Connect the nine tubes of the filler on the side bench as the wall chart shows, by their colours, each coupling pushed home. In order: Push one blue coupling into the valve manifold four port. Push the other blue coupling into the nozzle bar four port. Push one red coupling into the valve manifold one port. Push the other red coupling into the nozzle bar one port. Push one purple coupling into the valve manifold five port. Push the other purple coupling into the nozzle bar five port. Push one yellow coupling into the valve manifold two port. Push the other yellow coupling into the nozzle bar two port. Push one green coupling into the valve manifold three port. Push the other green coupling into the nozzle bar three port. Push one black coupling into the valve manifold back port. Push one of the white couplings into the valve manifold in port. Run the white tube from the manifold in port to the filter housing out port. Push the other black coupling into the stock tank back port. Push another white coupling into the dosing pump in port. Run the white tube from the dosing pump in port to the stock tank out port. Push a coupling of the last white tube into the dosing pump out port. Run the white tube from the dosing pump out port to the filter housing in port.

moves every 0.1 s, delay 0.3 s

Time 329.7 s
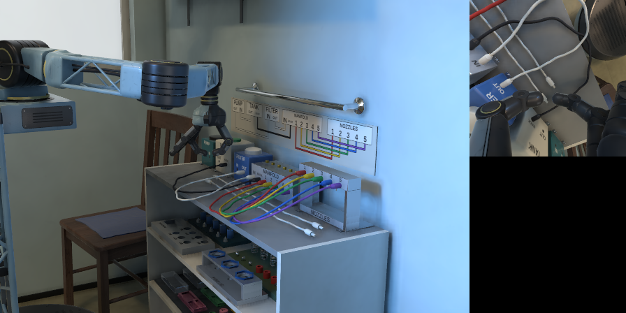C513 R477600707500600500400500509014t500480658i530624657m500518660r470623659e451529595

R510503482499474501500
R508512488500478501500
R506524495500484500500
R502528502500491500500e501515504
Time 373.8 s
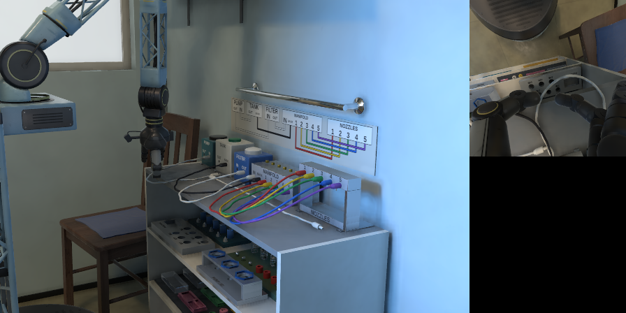C513 R428618714498599512480487597024t500475658i530624658m500522660r470626656e424434693

R504507501
R509514501
R510517502
R506515501
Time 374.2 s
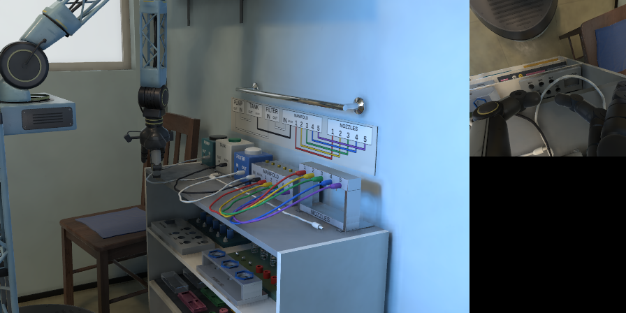C513 R429618715498599512480488597022t500476658i530624658m500522660r470625657e424434693

R502511500
R501508500
R500504500
hold
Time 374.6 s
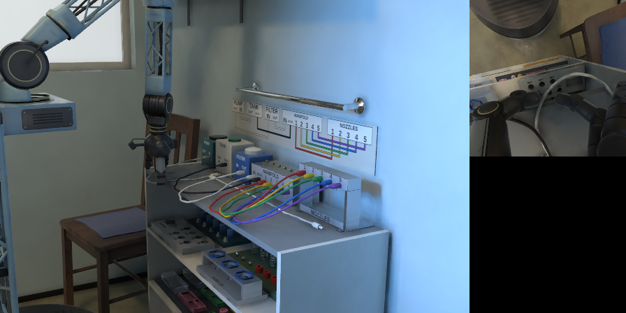C513 R432625715497599512480488597022t500476658i530624658m500522660r470625657e429441696

R499500500
Rm500499500
Rt500504500m500495500
hold
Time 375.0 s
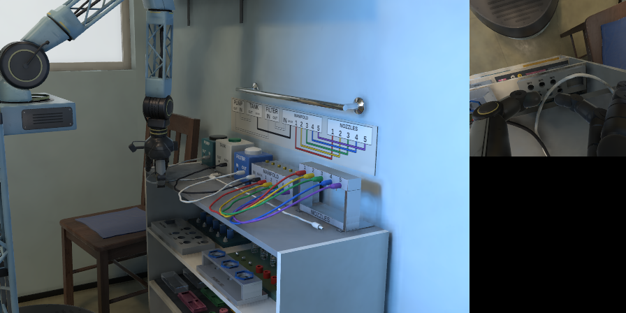C513 R432627715498599512480488597022t500476658i530624658m500522660r470625657e429443698

Rt500505500m500495500
Rt500504500m500495500
Rt500503500m500495500
Rt500503500m500495500
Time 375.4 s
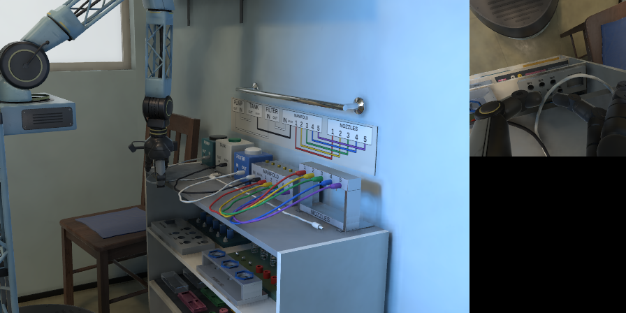C513 R432627715498599512480488597015t500479658i530624658m500517660r470625657e429443699

Rt500504500m500495500
Rt500504500m500495500
Rt500505500m500494500
Rt500505499m500494499
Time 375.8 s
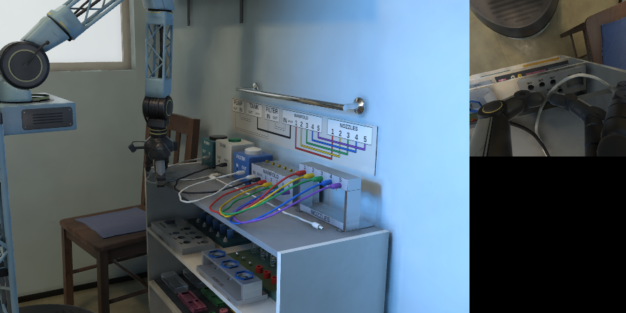C513 R432627715498599512480488597006t500482658i530624658m500512660r470625657e429443699

Rt500502499m500493499
Rt500507496i500499500m500489493r500498501
Rt500514491i500496503m500478485r500495504
Rt500520486i500493506m500470476r500492506
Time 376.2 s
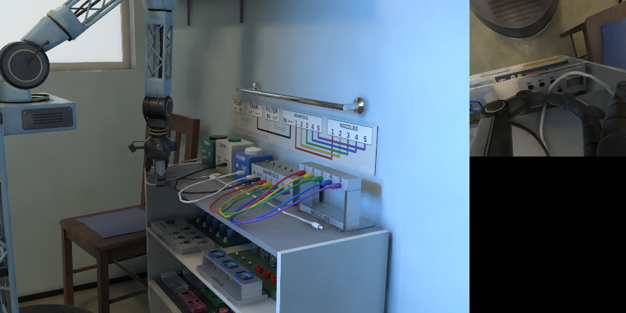C513 R432627715498599512480488597001t500485659i530624658m500509662r470625657e429443699

R498498504500499500500t500519487i500494505r500493505
R494497508500498500500i500495504r500495504
R489495512500496500500i500495504r500498502
R484494514499495500500i500495503r500499500
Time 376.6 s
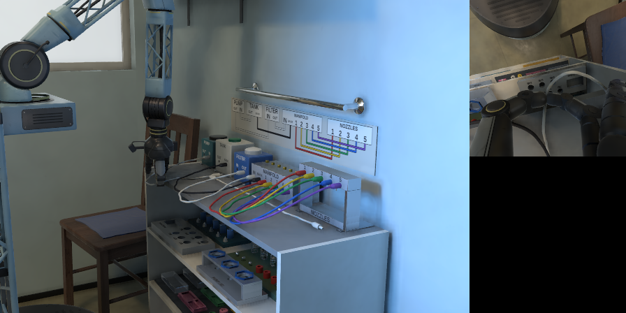C513 R432627715498599512480488597000t500487658i530615665m500505660r470614666e429443699

R482494515499493500500r500499501
R481494514500491500500t500519487i500499500r500497502
R481495513500490500500r500495503
R480498513500491500500r500498501
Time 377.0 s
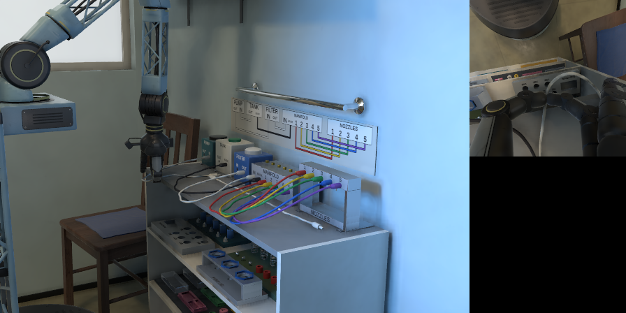C513 R427625721497599511474488596000t500487658i530607671m500506660r470608670e426441702

R483500513500492501500r500499501
R487502511500494501500r500498501
R492502508500496500500r500498501
R493502506500497500500r500501499
